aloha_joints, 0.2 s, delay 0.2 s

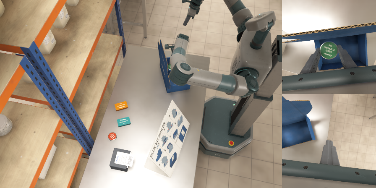R joints 112 56 -82 128 -79 98 -107, 497 -272 322, 26 0 -97, 0 -100 0, 0. L joints 117 20 -109 116 -81 77 -63, 529 54 216, 18 9 -98, 42 -91 -1, 57. Torso joints 694. Base. Camera 419 1122 1626, 16 -49 -86, -97 -24 -5
[2.044, 0.345, -1.900, 2.033, -1.417, 1.338, -1.103, 0.44, 1.947, 0.983, -1.439, 2.236, -1.382, 1.709, -1.872, 0.00, 0.694, 0.000, 0.000, 0.000]

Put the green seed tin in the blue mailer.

[1.915, 0.323, -1.975, 2.061, -1.598, 1.266, -1.025, 0.37, 1.947, 0.985, -1.438, 2.238, -1.381, 1.708, -1.872, 0.00, 0.694, 0.000, 0.000, -0.001]
